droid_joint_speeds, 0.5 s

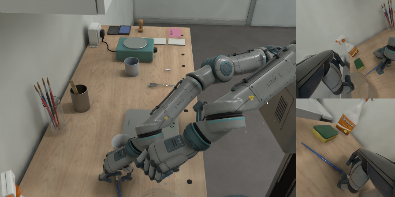R joints 105 -20 43 37 96 52 -141, 693 156 17, 5 1 -100, 99 14 5, 10, tips 18 27 104, 18 68 105, 6 37 87, -8 32 79, -18 32 70. L joints 169 -15 -24 106 57 -35 -32, 579 297 244, 16 3 -99, -98 -13 -17, 14, tips 18 -25 104, 17 -71 105, 6 -36 86, -8 -32 78, -18 -32 71. Torso joints 753. Camera 632 704 811, -6 -77 -63, -100 8 0

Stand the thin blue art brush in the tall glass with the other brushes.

[-0.10, -0.02, -0.03, -0.03, -0.04, -0.07, 0.05, 0.89, 0.000, 0.000, 0.000, 0.000, 0.000, 0.000, 0.000, 0.000, 0.000, 0.000, 0.000, 0.000, 0.000, 0.000, 0.000, -0.01, 0.00, 0.00, -0.01, 0.00, 0.00, 0.00, 0.85, 0.000, 0.000, 0.000, 0.000, 0.000, 0.000, 0.000, 0.000, 0.000, 0.000, 0.000, 0.000, 0.000, 0.000, 0.000, 0.000]
